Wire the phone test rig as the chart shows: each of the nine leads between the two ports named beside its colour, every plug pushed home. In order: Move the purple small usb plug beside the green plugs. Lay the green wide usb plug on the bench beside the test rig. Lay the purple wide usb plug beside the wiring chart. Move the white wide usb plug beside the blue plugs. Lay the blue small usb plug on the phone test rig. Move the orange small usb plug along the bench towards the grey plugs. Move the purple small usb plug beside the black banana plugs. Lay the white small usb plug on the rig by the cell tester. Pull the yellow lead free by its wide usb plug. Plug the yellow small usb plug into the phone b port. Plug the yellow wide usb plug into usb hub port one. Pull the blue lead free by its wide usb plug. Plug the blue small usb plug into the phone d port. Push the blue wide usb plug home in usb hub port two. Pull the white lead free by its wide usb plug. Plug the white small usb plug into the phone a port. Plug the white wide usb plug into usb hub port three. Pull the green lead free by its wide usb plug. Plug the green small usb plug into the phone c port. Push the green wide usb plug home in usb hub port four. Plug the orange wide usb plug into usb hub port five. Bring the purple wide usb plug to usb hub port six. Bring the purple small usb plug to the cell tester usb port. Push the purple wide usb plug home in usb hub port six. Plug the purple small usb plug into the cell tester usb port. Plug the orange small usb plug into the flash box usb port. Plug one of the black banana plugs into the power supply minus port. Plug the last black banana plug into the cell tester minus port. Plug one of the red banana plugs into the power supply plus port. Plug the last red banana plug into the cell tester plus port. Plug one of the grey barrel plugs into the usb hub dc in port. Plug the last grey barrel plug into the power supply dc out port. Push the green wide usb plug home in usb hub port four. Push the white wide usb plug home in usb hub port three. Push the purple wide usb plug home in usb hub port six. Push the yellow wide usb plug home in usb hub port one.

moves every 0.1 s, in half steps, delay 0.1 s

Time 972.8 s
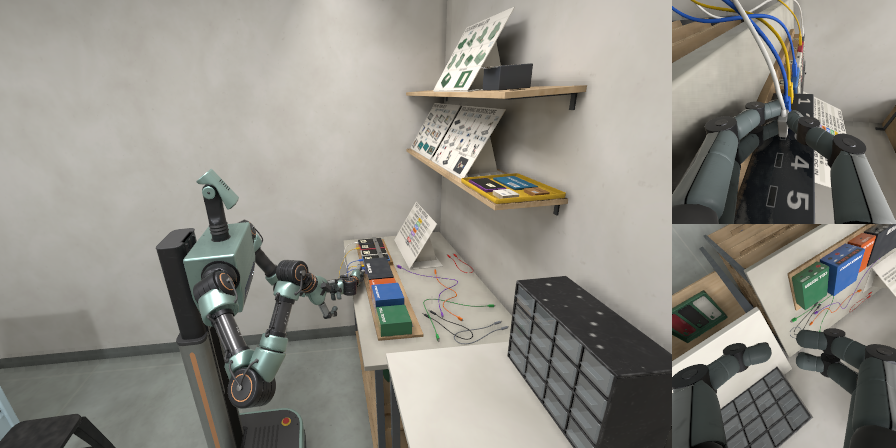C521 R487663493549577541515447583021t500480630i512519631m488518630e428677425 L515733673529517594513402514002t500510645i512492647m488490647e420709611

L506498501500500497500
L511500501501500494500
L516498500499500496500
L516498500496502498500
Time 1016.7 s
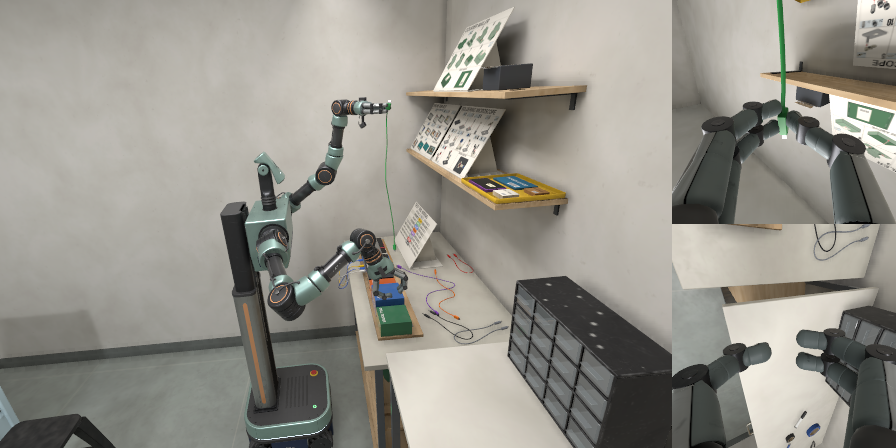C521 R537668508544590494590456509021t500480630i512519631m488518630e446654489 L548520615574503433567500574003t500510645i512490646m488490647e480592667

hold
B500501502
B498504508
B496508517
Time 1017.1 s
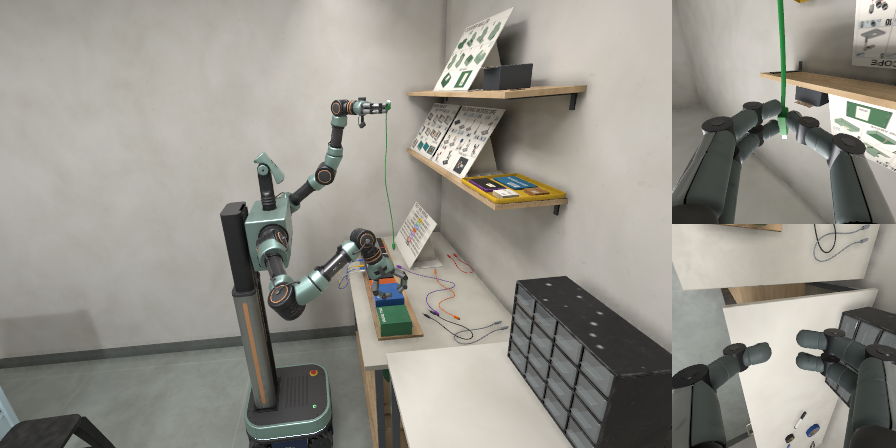C521 R538668509544590494590456510021t500480630i512519631m488518630e446654490 L547520615574503433567500574003t500510645i512490646m488490647e479592668

B493513527
B490518536
B487522545
B486525552
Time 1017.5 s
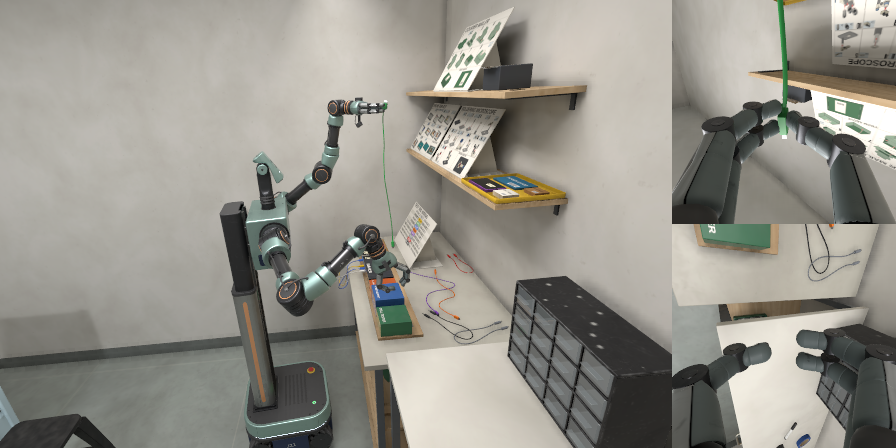C521 R543668524544590498589456516021t500480630i512519631m488518630e453654498 L545520630579503439561500579003t500510645i512490646m488490647e473592679

B484529560
B482532566
B480534571
B478536577
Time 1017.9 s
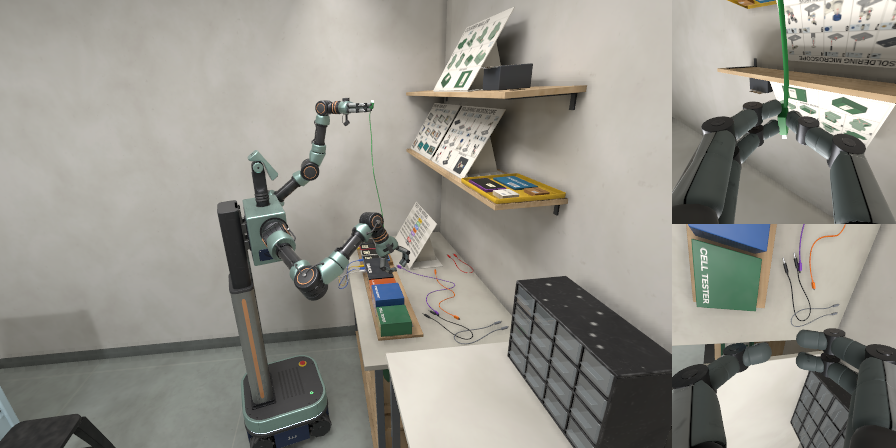C521 R549668560544590505585457531021t500480630i512519631m488518630e465654519 L534520666588503453547500588003t500510645i512490646m488490647e454592701

B477538580
B476539583
B476539583
B475540586
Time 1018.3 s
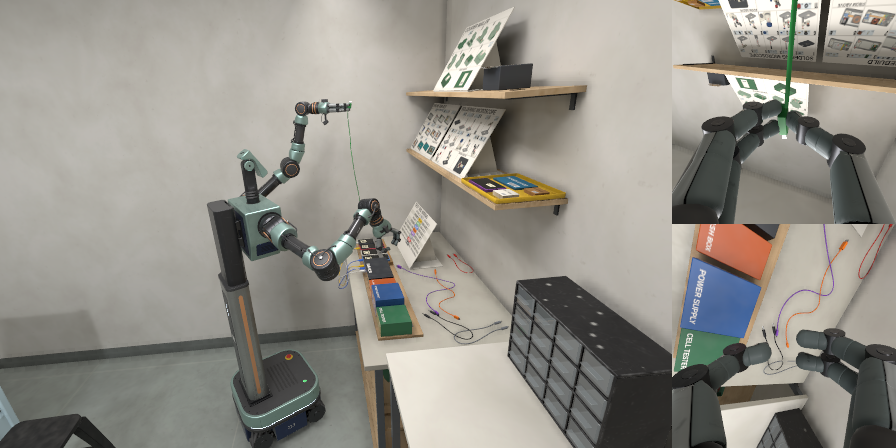C521 R548668611542590515575457549021t500480630i512519631m488518630e476654551 L509520710597503474526500597003t500510645i512490646m488490647e424592725

B475540584
B476539581
B478537578
B480534573
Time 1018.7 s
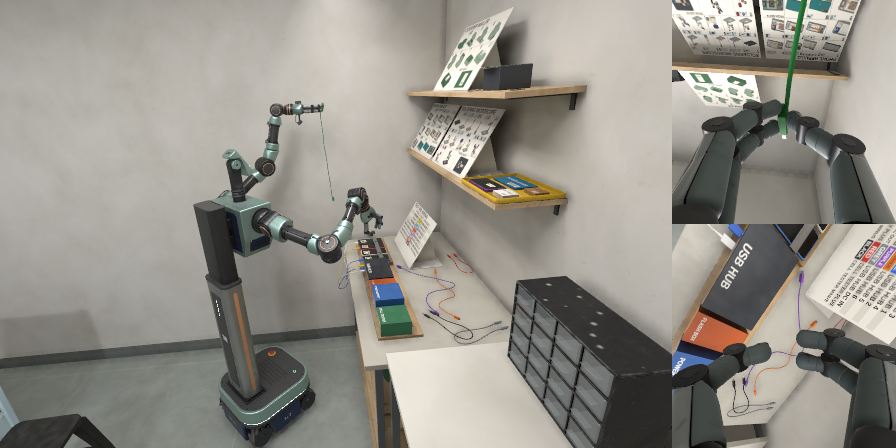C521 R535668662537590525561457566021t500480630i512519631m488518630e479654587 L472520748600503499501500600003t500510645i512490646m488490647e386592742

B481532568
B483530563
B485526555
B487522547
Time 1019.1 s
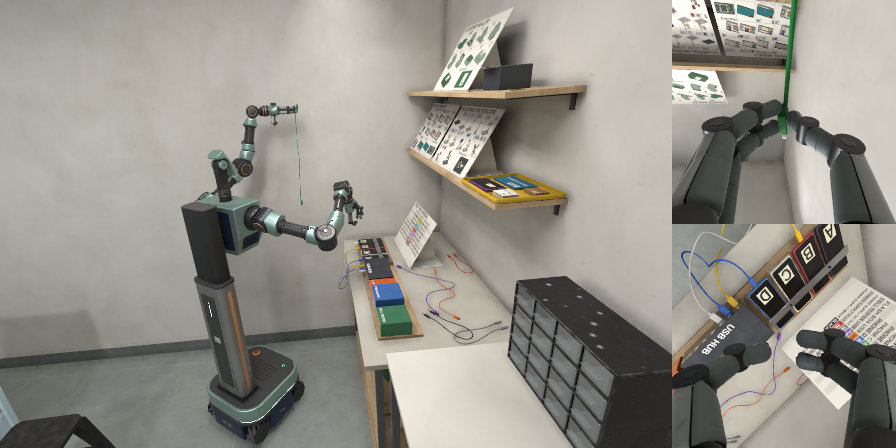C521 R514668701531590532546457577021t500480630i512519631m488518630e475654616 L436520773598503519481500598003t500510645i512490646m488490647e352592750

B489518538
B492514529
B495510520
B498505510
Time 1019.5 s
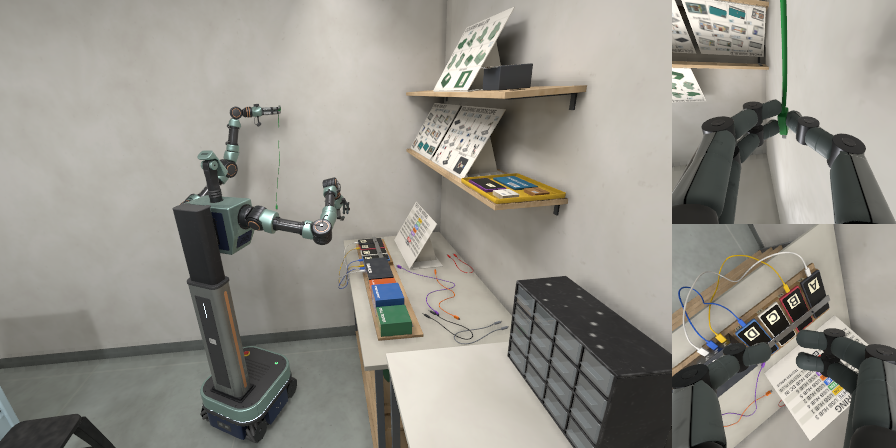C521 R499668721527590535537456582021t500480630i512519631m488518630e470654632 L412519783595503530470500595003t500510645i512490646m488490647e332592750

hold
hold
hold
hold
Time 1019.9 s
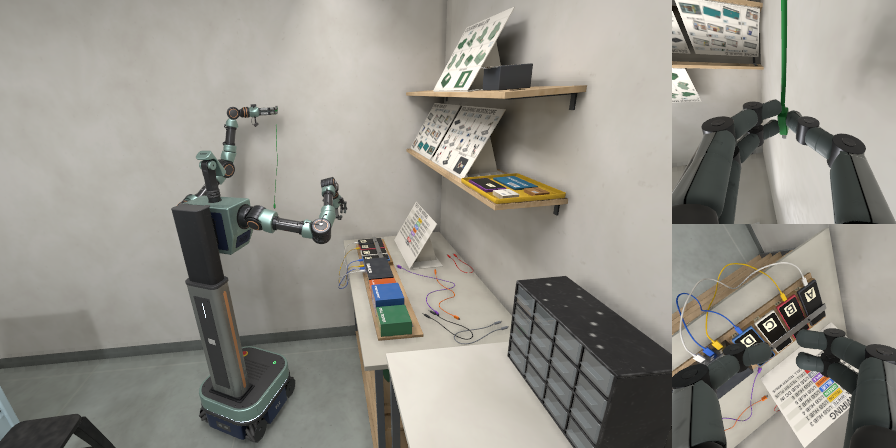C521 R497668724526590536535456583021t500480630i512519631m488518630e469654635 L409520785595503532468500595003t500510645i512490646m488490647e329592750

hold
hold
hold
hold
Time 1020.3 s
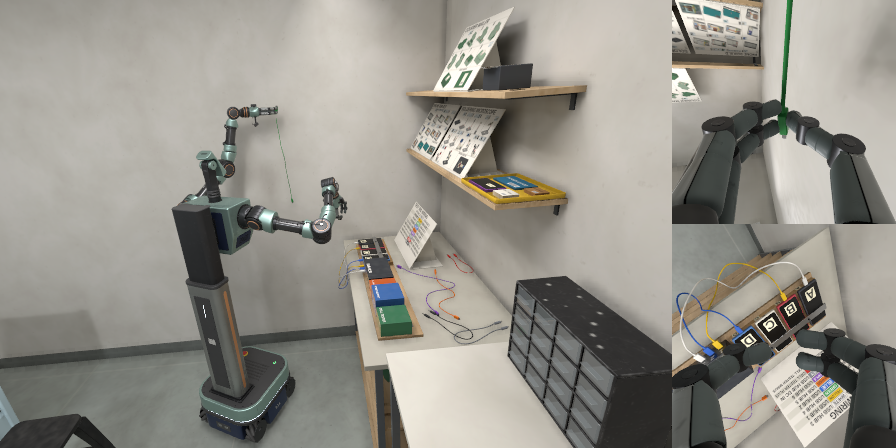C521 R497668724527590536535456583021t500480630i512519631m488518630e469654635 L409519784595503532468500595003t500510645i512490646m488490647e329592751

hold
hold
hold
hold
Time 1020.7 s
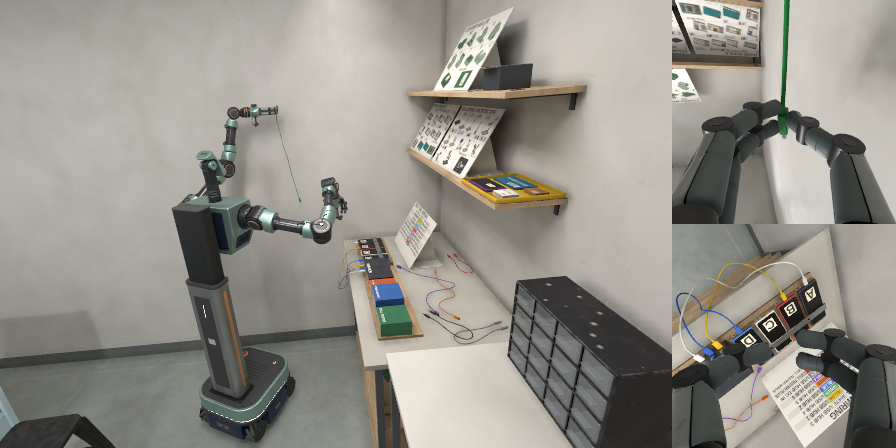C521 R497668724526590536535456583021t500480630i512519631m488518630e469654635 L409520784595503532468500595003t500510645i512490646m488490647e329592751

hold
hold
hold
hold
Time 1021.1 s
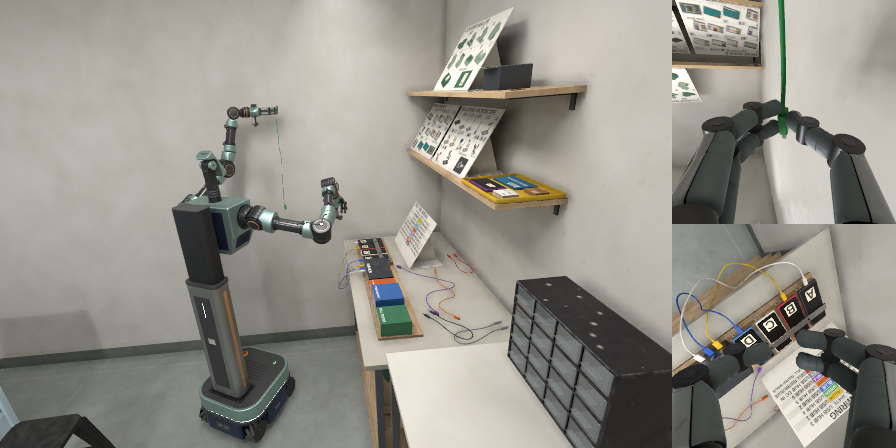C521 R497668724526590536535456583021t500480630i512519631m488518630e469654635 L409520784595503532468500595003t500510645i512490646m488490647e329592751

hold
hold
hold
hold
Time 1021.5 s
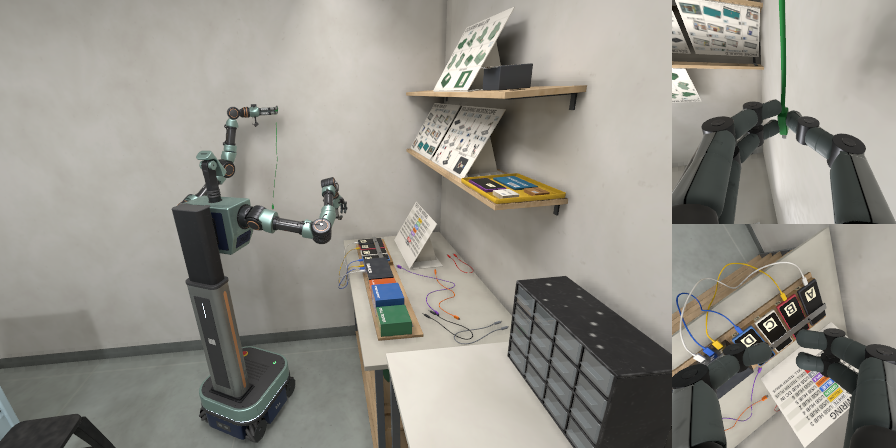C521 R497668724526590536535456583021t500480630i512519631m488518630e469654635 L409520784595503532468500595003t500510645i512490646m488490647e329592751

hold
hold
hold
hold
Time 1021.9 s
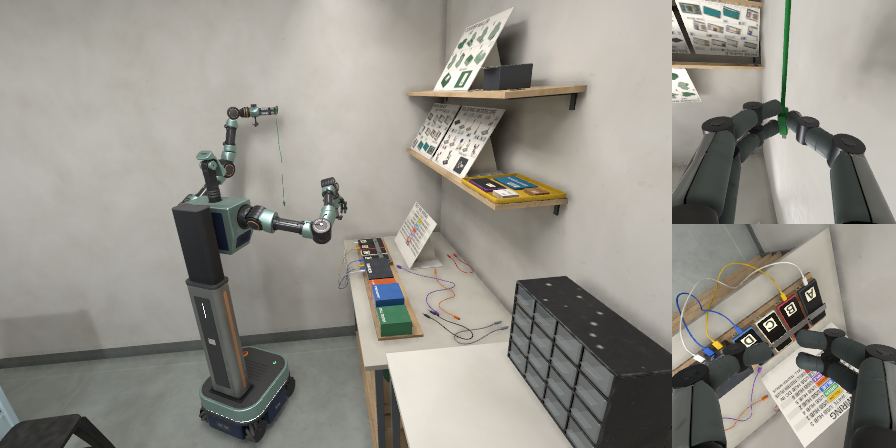C521 R497668724526590536535456583021t500480630i512519631m488518630e469654635 L409520784595503532468500595003t500510645i512490646m488490647e329592751

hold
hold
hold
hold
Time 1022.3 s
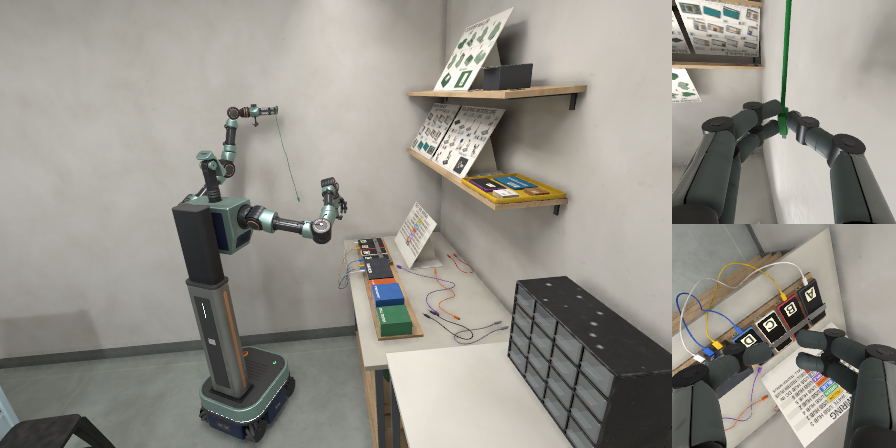C521 R497668724526590536535456583021t500480630i512519631m488518630e469654635 L409520784595503532468500595003t500510645i512490646m488490647e329592751

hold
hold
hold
R493498501501500502500t500499499i500501499m500502500
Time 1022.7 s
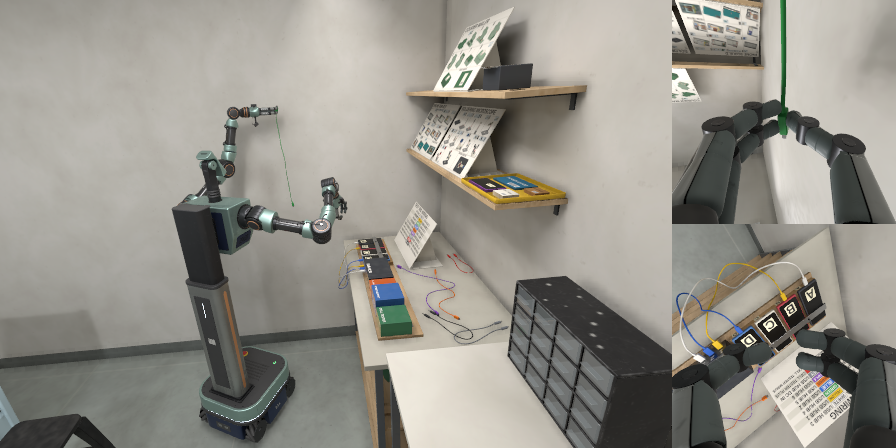C521 R497668724526590536535456583021t500480630i512519631m488518630e469654635 L409520784595503532468500595003t500510645i512490646m488490647e329592751

R487498503503500503500
R482500507505502506500t500499500i500501500 L496498498
R476500509506502508500 L497498497
R472500513508502509500 L499498496
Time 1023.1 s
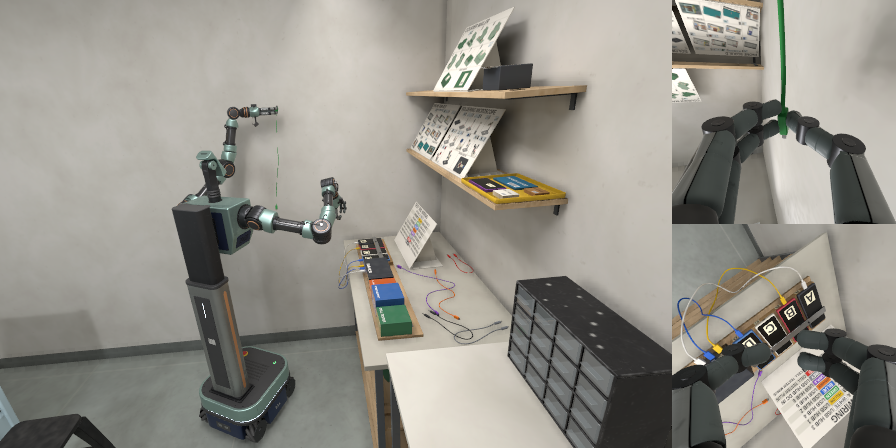C521 R495668725524589537537456582023t500479629i512520630m488520630e469655635 L409520785595503532468500595003t500510645i512490646m488490647e329592751

R467502517509502511500 L499498496
R461502519510502512500 L499498496499502498500
R457502523513502515500 L499498496
R449502527514504517500
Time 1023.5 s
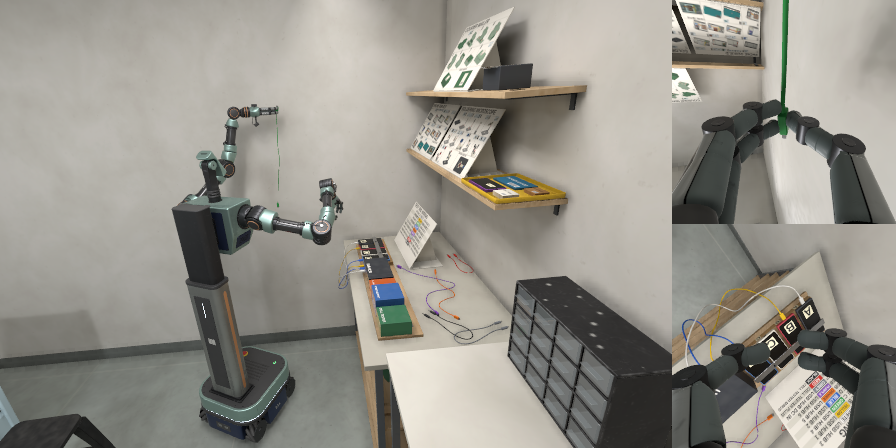C521 R489669729518589542542454578024t500479630i512520631m488520630e469656636 L410519784595503532468500595003t500510645i512490646m488490647e330592750

R445502528515504518500 L497498497500502500500
R439502530516504523500 L497498497
R438500531518506524500 L497498497499502498500
R430500535519506526500 L497498497499502498500
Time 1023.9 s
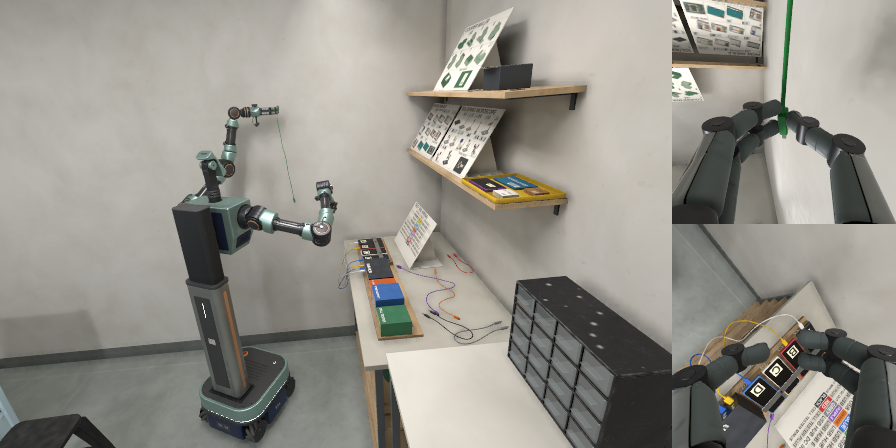C521 R478670736508585551551452572024t500479630i512520631m488520630e469658636 L410520784595503530469501595003t500510645i512490646m488490647e330591750

R427500537520506527500 L497498497500504500500
R426498536521506529500
R426496536520506530500 L497496497500502500500
R430494532520506530500 L501496494
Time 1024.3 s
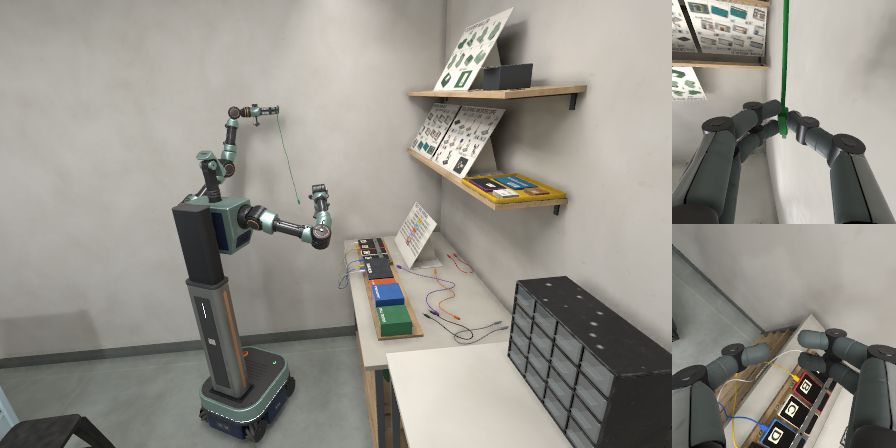C521 R463670744494577563563454562024t500479630i512520631m488520630e467663637 L411519783596503528471501596003t500510645i512490646m488490647e329591750

R432494531520506530500 L504498492501502502500
R433494529521506529500 L504498492
R435492528521506529500 L502498493
R441490523520504530500 L502498493
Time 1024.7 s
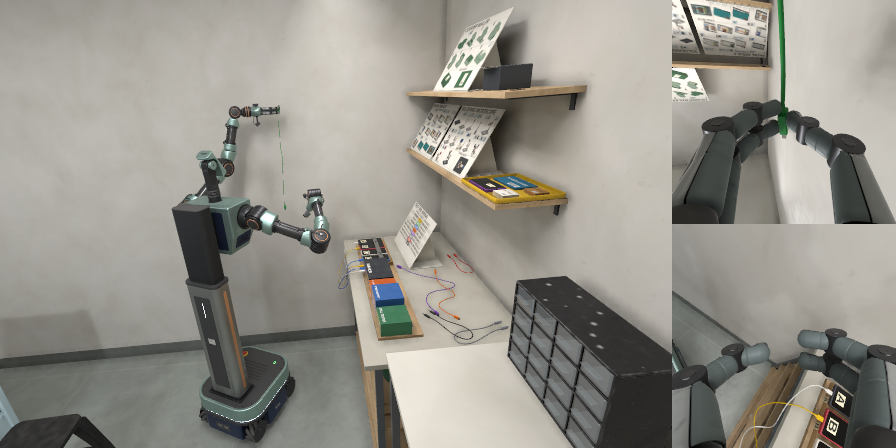C521 R448669751482565574575461553024t500479630i512520631m488520630e465669639 L412519782596504527473500596003t500510645i512490646m488490647e329590749

R444488520520504530500 L502498493
R447488518519506529500 L502498493
R449488517519506529500 L502498493
R456488513519506529500 L502498493502502499500
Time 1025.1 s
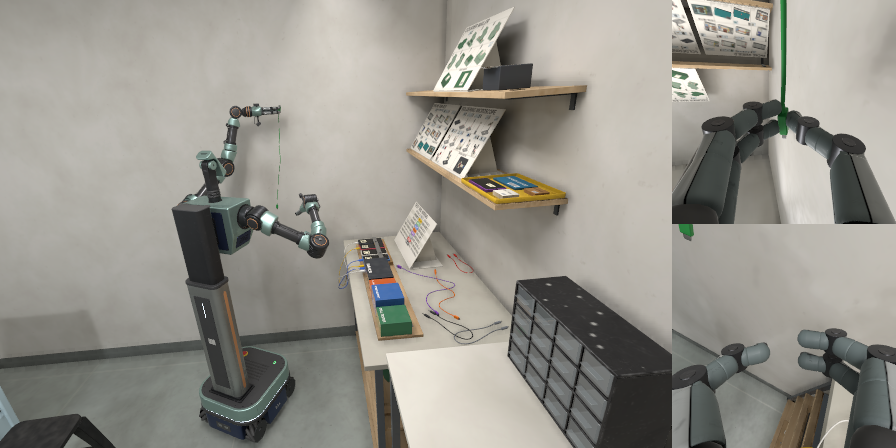C521 R437667756473549583585471545024t500479630i512520631m488520630e462676638 L414519781596504527473500596003t500510645i512490646m488490647e330589748

R462488511517504527500 L502498496
R470490507515504524500 L502498496
R473492505514504523500 L501498494
R477492504511504519500 L501498494
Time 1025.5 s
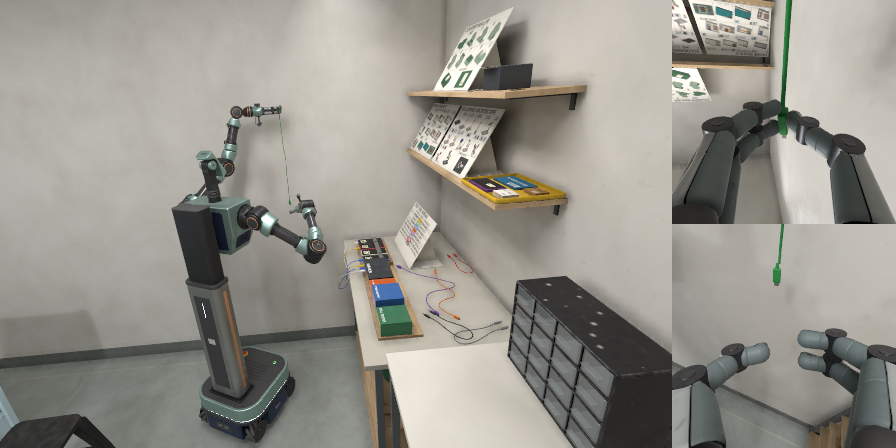C521 R429664759468532589591484539024t500479630i512520631m488520630e458682638 L415519781596503527473500596003t500510645i512490646m488490647e330589747

R481492503510504518500 L501498494
R484494500508504516500 L499498496
R487494500509504514500 L498498494
R490496501506502511500
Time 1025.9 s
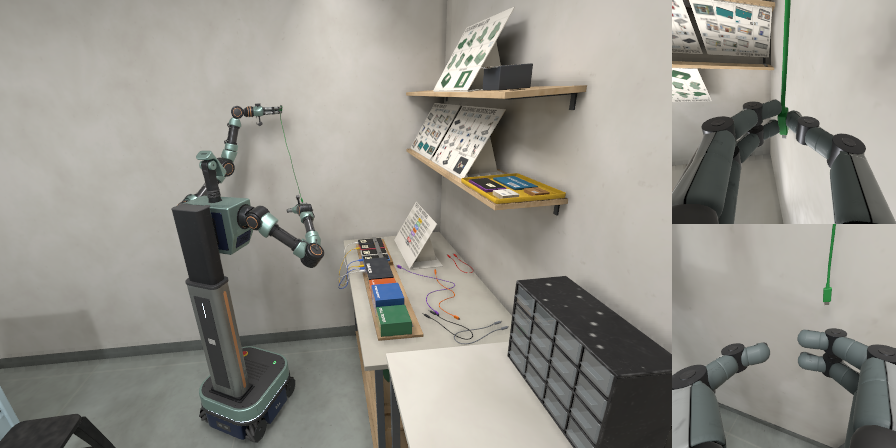C521 R425663760467521592593494535024t500479630i512520631m488520630e455686636 L416519780596503527473500596003t500510645i512490646m488490647e330589747

R492496499505502509500 L497498497
R493496498504502507500
R493496498504502505500
L495498497
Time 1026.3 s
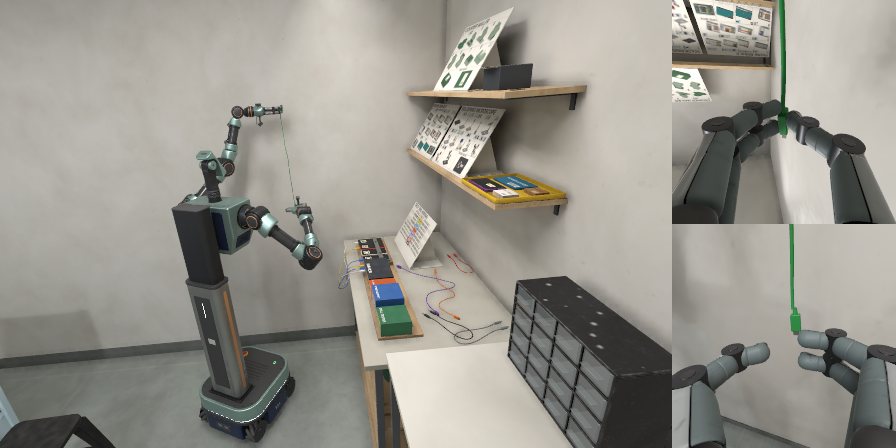C521 R424662760467515593594499533024t500479630i512520631m488520630e452688635 L417519780596503527473500596003t500510645i512490646m488490647e331589746

hold
hold
hold
hold
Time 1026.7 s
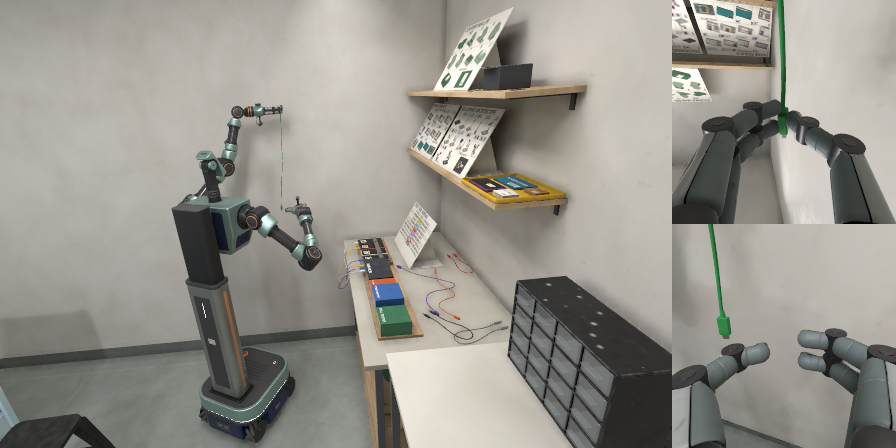C521 R424662760468514594594500533024t500479630i512520631m488520630e452689635 L416519780596503527473500596003t500510645i512490646m488490647e331589746

hold
hold
hold
hold
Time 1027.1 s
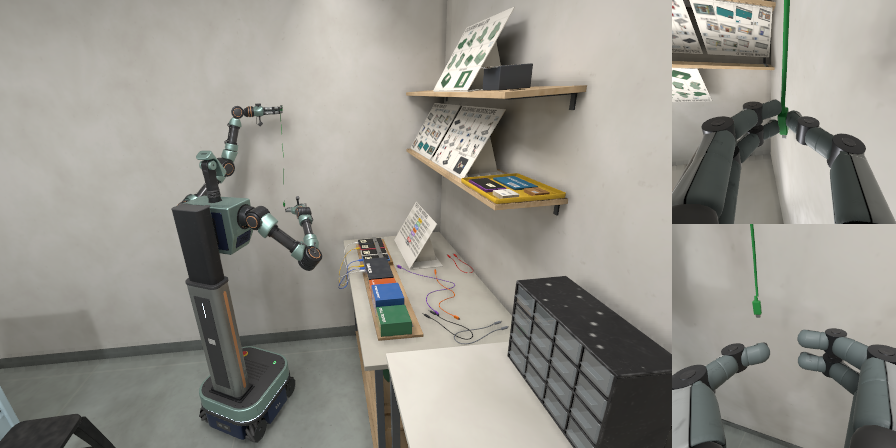C521 R424662760468514594594500533024t500479630i512520631m488520630e452689635 L416519780596503527473500596003t500510645i512490646m488490647e331589746

hold
hold
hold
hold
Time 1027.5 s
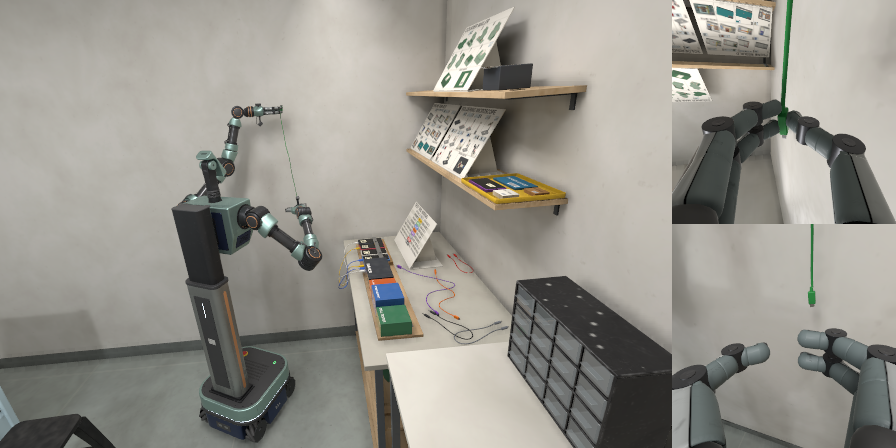C521 R424662760468514594594500533024t500479630i512520631m488520630e452689635 L416519780596503527473500596003t500510645i512490646m488490647e331589746

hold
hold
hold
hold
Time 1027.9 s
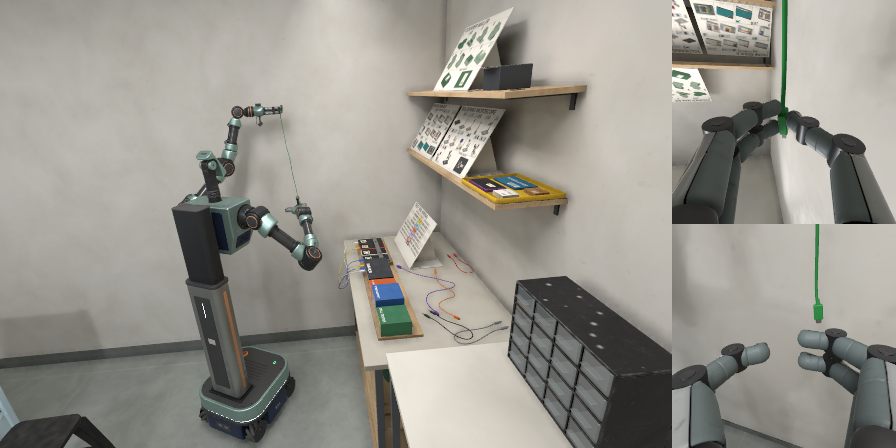C521 R424662760468514594594500533024t500479630i512520631m488520630e452689635 L416519780596503527473500596003t500510645i512490646m488490647e331589746

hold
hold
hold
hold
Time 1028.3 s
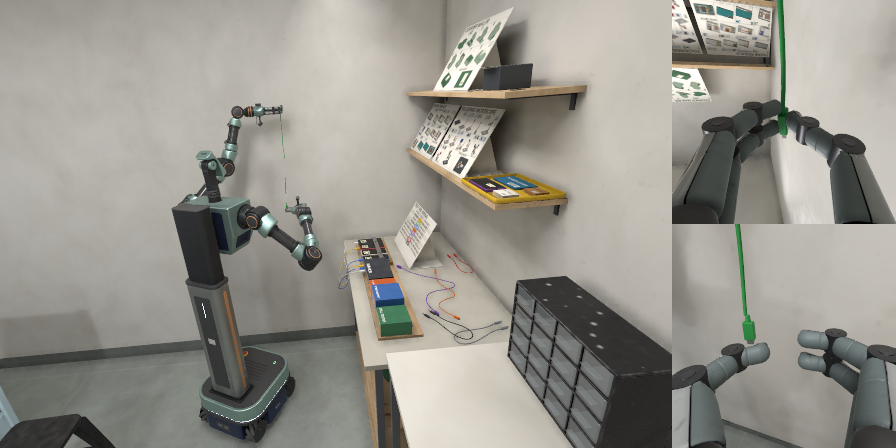C521 R424662760468514594594500533024t500479630i512520631m488520630e452689635 L416519780596503527473500596003t500510645i512490646m488490647e331589746

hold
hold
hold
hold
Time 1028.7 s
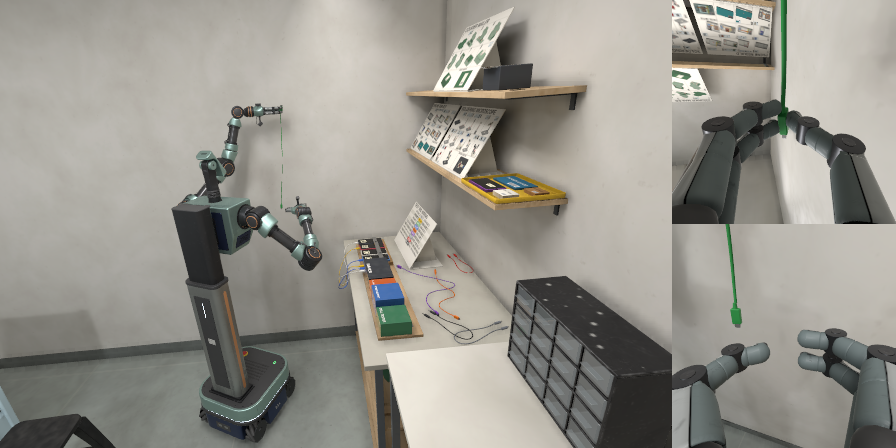C521 R424662760468514594594500533024t500479630i512520631m488520630e452689635 L416519780596503527473500596003t500510645i512490646m488490647e331589746

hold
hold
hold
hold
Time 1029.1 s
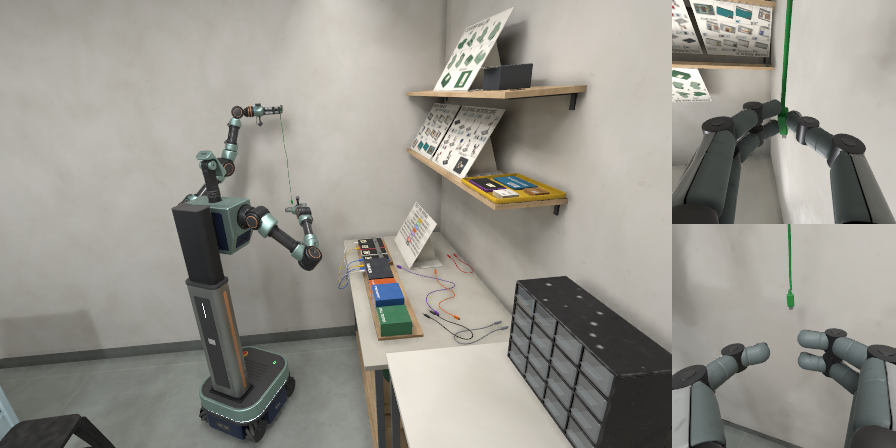C521 R424662760468514594594500533024t500479630i512520631m488520630e452689635 L416519780596503527473500596003t500510645i512490646m488490647e331589746

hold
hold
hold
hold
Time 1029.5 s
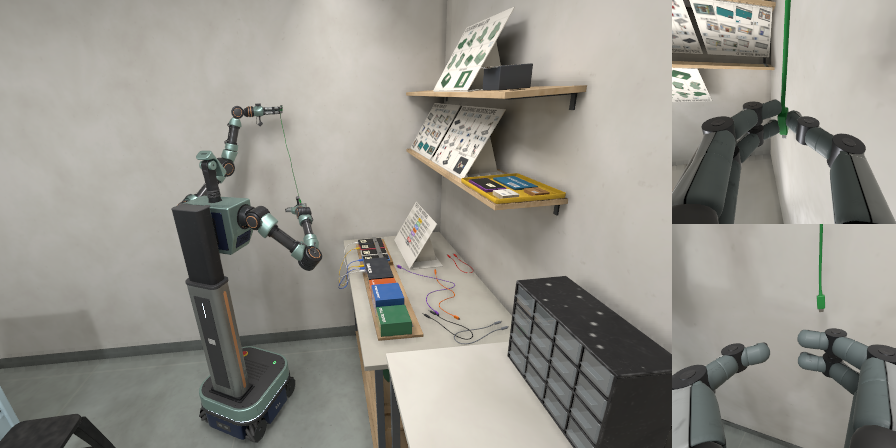C521 R424662760468514594594500533024t500479630i512520631m488520630e452689635 L416519780596503527473500596003t500510645i512490646m488490647e331589746

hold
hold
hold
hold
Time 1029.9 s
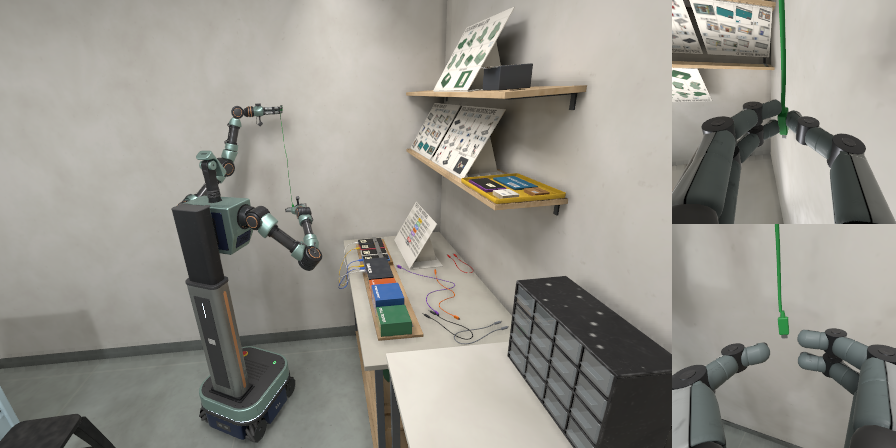C521 R424662760468514594594500533024t500479630i512520631m488520630e452689635 L416519780596503527473500596003t500510645i512490646m488490647e331589746

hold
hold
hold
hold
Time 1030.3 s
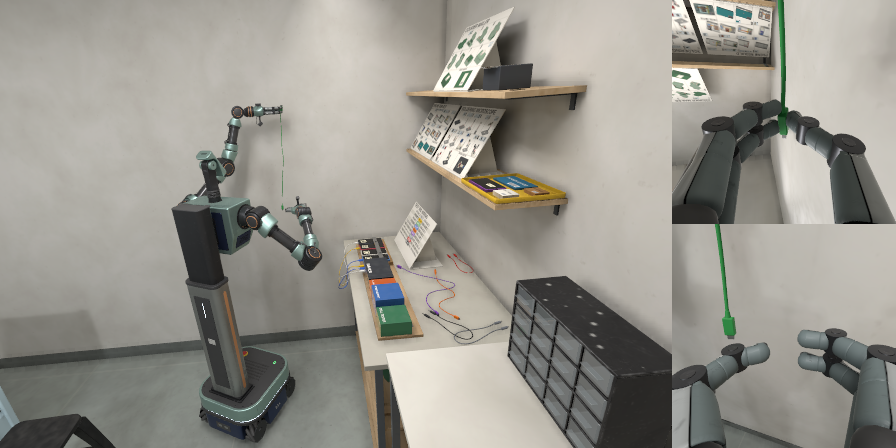C521 R424662760468514594594500533024t500479630i512520631m488520630e452689635 L416519780596503527473500596003t500510645i512490646m488490647e331589746

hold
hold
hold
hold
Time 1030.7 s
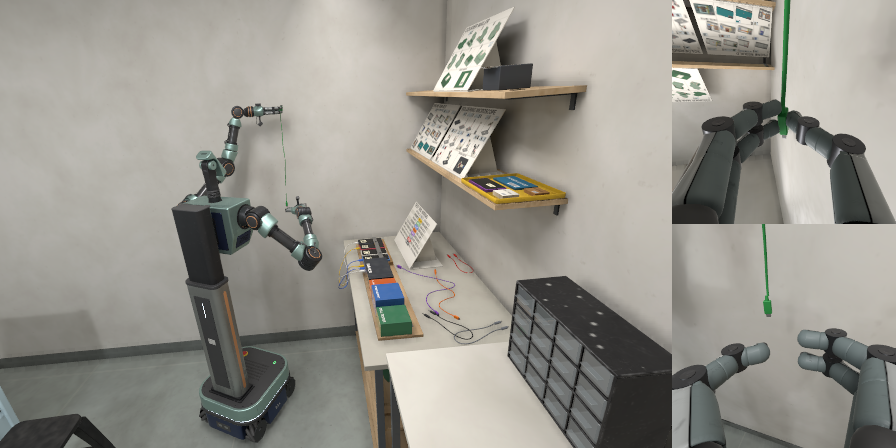C521 R424662760468514594594500533024t500479630i512520631m488520630e452689635 L416519780596503527473500596003t500510645i512490646m488490647e331589746

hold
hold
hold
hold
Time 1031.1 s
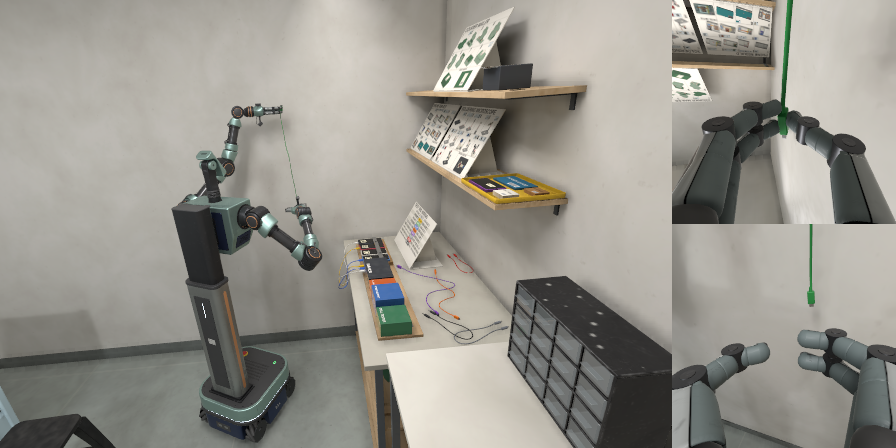C521 R424662760468514594594500533024t500479630i512520631m488520630e452689635 L416519780596503527473500596003t500510645i512490646m488490647e331589746

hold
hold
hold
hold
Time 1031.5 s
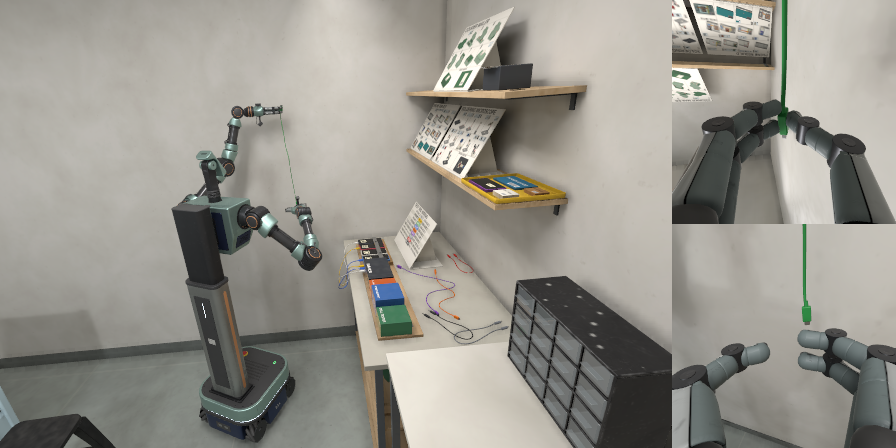C521 R424662760468514594594500533024t500479630i512520631m488520630e452689635 L416519780596503527473500596003t500510645i512490646m488490647e331589746

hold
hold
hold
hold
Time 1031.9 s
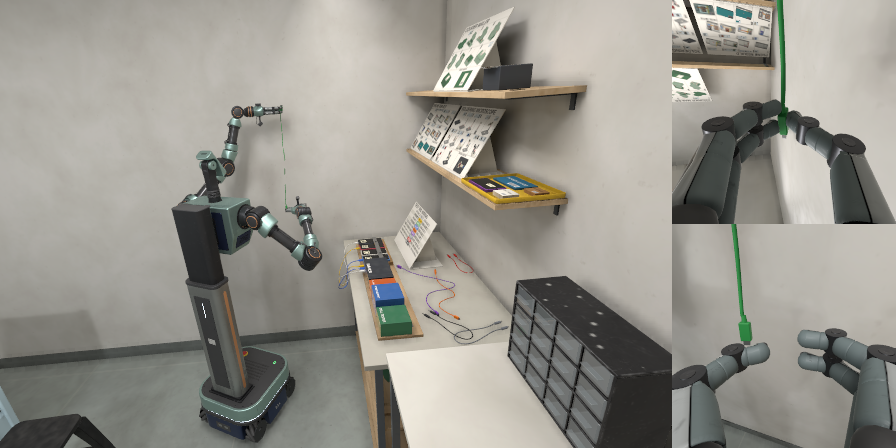C521 R424662760468514594594500533024t500479630i512520631m488520630e452689635 L416519780596503527473500596003t500510645i512490646m488490647e331589746

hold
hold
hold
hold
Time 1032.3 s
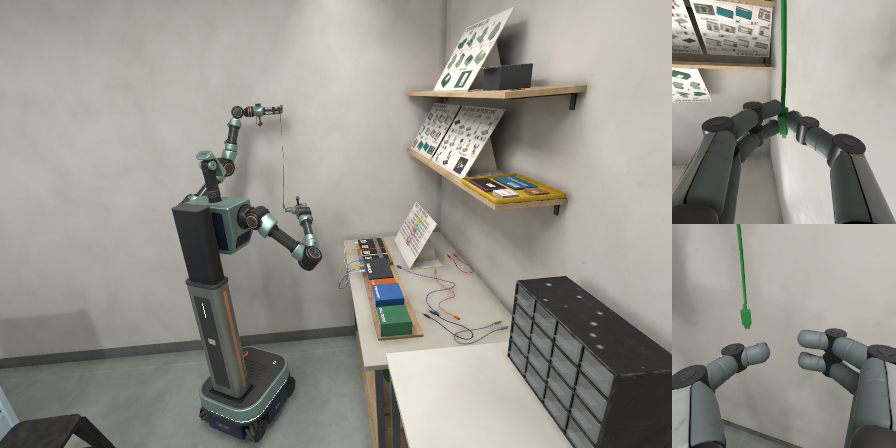C521 R424662760468514594594500533024t500479630i512520631m488520630e452689635 L416519780596503527473500596003t500510645i512490646m488490647e331589746

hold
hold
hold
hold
